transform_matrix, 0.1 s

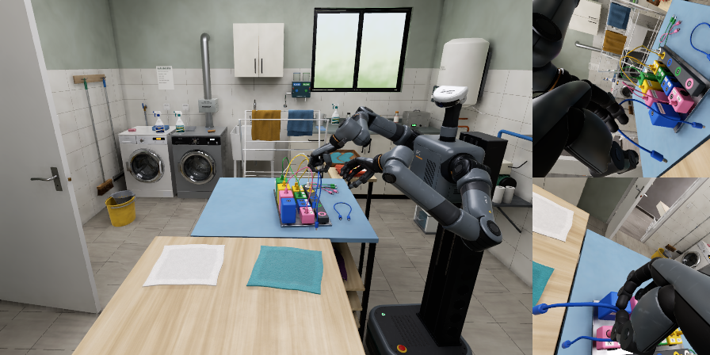R 623 64 309, 0 1 -100, 89 -46 0, 0, tips 18 39 108, 25 54 109, 6 45 63, -14 43 56. L 535 202 320, 63 -20 -75, -1 97 -26, 36, tips 17 -21 124, 26 -73 124, 6 -73 124, -15 -73 121. Base. Camera 910 1293 736, -5 -94 -34, -100 5 0
right matrix: 0.462 0.887 0.004 0.623 0.887 -0.462 0.014 0.064 0.014 -0.002 -1.000 0.309; gripper: 0.000; thumb: 0.018 0.039 0.108; index: 0.025 0.054 0.109; middle: 0.006 0.045 0.063; ring: -0.014 0.043 0.056
left matrix: -0.778 -0.008 0.628 0.535 -0.170 0.965 -0.198 0.202 -0.605 -0.260 -0.753 0.320; gripper: 0.036; thumb: 0.017 -0.021 0.124; index: 0.026 -0.073 0.124; middle: 0.006 -0.073 0.124; ring: -0.015 -0.073 0.121
base: 0.000 0.000 0.000

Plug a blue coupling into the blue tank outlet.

right matrix: 0.462 0.887 0.005 0.623 0.887 -0.462 0.014 0.064 0.015 -0.002 -1.000 0.309; thumb: 0.018 0.047 0.104; index: 0.024 0.047 0.105; middle: 0.006 0.045 0.064; ring: -0.013 0.043 0.056
left thumb: 0.017 -0.020 0.123; index: 0.026 -0.074 0.124; middle: 0.006 -0.072 0.125
